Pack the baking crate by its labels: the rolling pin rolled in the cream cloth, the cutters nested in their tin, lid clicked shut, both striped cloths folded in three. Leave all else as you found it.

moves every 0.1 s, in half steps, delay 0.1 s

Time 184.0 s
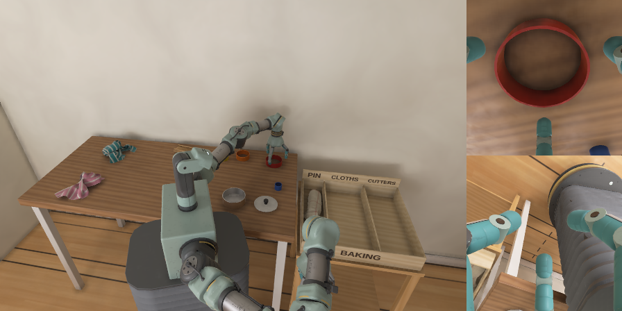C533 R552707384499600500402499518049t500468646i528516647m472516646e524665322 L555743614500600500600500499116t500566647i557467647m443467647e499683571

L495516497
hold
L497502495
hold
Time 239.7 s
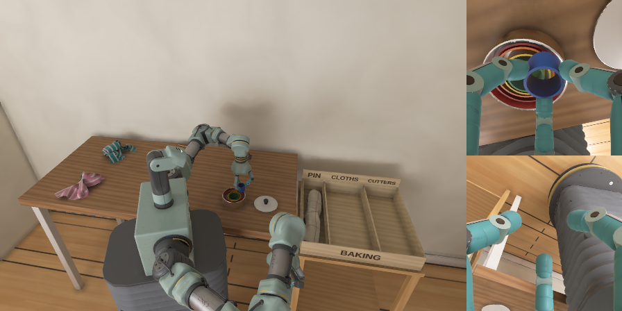C533 R530707388499600500402499518049t500468646i528516647m472516646e503665325 L504732537501600500600499499033t500524646i521488646m478488646e454686586

L466506488
hold
hold
hold
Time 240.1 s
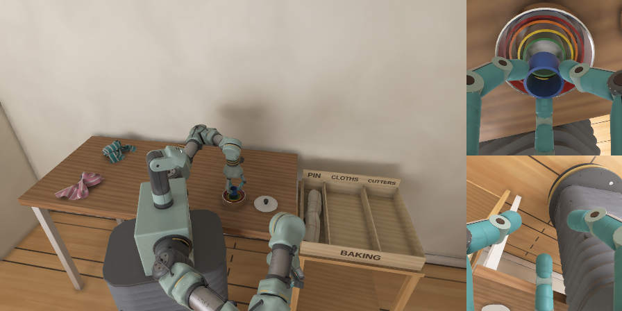C533 R530707388499600500402499518049t500468646i528516647m472516646e503665326 L494733533500600500600500499033t500524646i521488646m478488646e451687587

L500502498m512507495
L500508498
L500516498
L499520498
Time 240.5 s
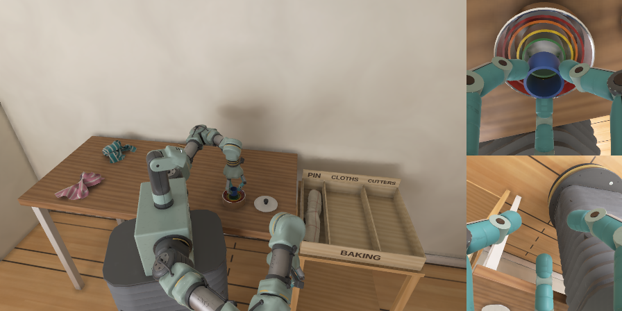C533 R530707388499600500402499518049t500468646i528516647m472516646e503665326 L494734533500600500600500499033t500524646i521488646m478488646e452688587

L498522500
L498522500
L500522500
L498522500
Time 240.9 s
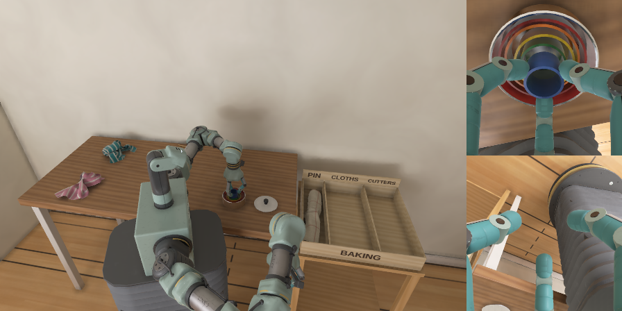C533 R530707388499600500402499518049t500468646i528516647m472516646e503665325 L494738533500600499600500499033t500524646i521488646m478488646e451689587

L498518500
L498512500
hold
hold
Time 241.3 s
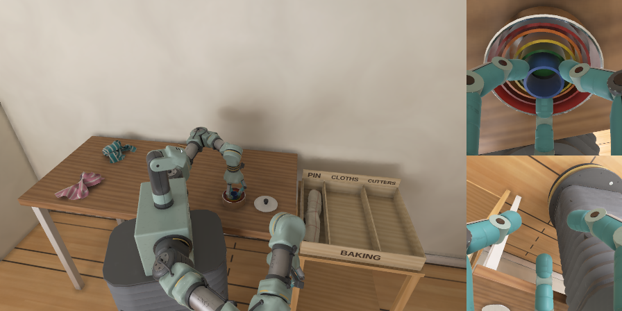C533 R530707388499600500402499518049t500468646i528516647m472516646e503665325 L495742533500600499600500499033t500524646i521488646m478488646e451691587

hold
Lt500494498i492505497m509505496
Lt500498499i497502499m503502499
Lt500501500i501500500m499500500
Lt500502500i502499500m498499500
Lt500503500i503498500m497498500
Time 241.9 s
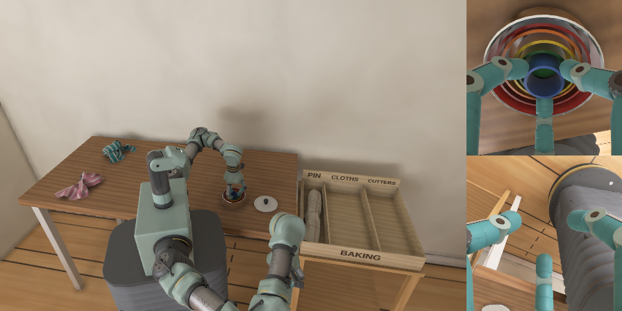C533 R530707388499600500402499518049t500468646i528516647m472516646e503665325 L495742533500600500600500499035t500525646i522488646m478487646e451691587

Lt500503500i503498500m497498500
Lt500503500
Lt500503500i502499500
Lm499499500
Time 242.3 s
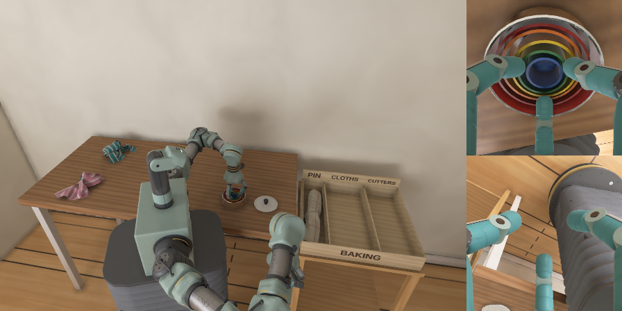C533 R530707388499600500402499518049t500468646i528516647m472516646e503665325 L495742533500600500600500499043t500530646i526485646m474485646e451691587

Li501499500
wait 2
L500480498
L507464496502500499500
L526454494
L544458490
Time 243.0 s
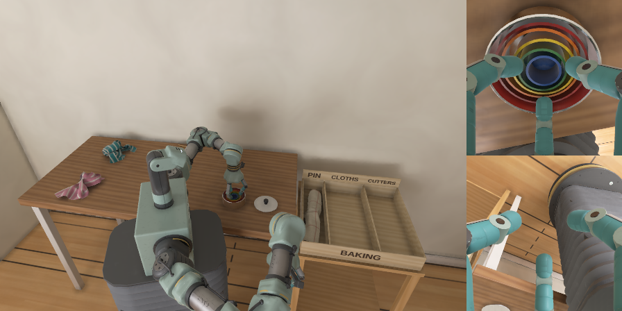C533 R530707388499600500402499518049t500468646i528516647m472516646e503665325 L495741533500600500600500499045t500531646i527485646m473485646e452690587

L565472486
L578486483
L587496481
L589498482
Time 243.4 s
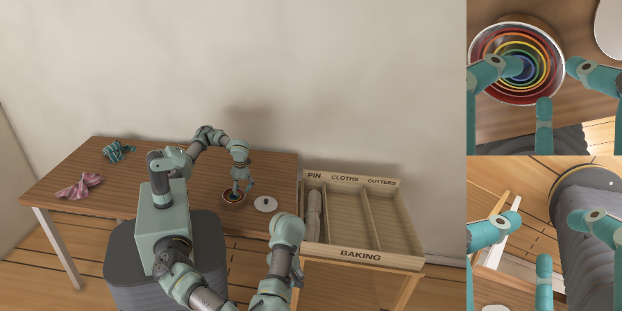C533 R530707388500600500402499518049t500468646i528516647m472516646e503665326 L503734531500600500600500499045t500531646i527485646m473485646e461687584

L589498482
L589498482
L589504482
L584510483
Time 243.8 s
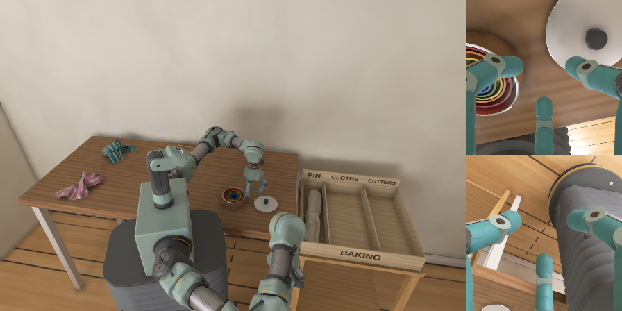C533 R530707388499600500402499518049t500468646i528516647m472516646e503665325 L520734528500600500600500499045t500531646i527485646m473485646e473686578

L567514487
L545514490
L524508495
hold
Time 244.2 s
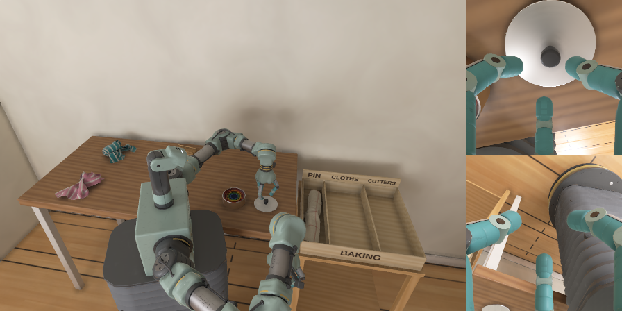C533 R530707388499600500402499518049t500468646i528516647m472516646e503665325 L533737526500600501600500499045t500531646i527485646m473485646e482687573

hold
hold
hold
L498504501
L498512501
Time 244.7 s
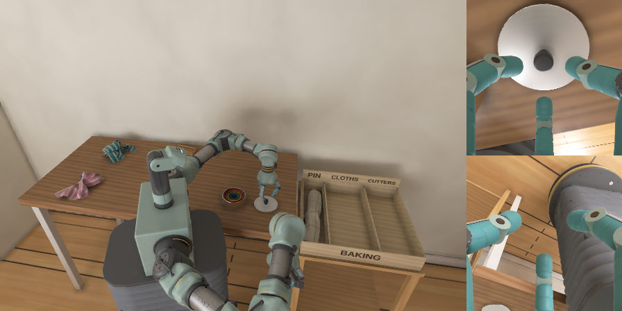C533 R530707388500600500402499518049t500468646i528516647m472516646e503665325 L534737525500600501600500499045t500531646i527485646m473485646e482687572

L498520501
L498526500
L498528500
L498530500
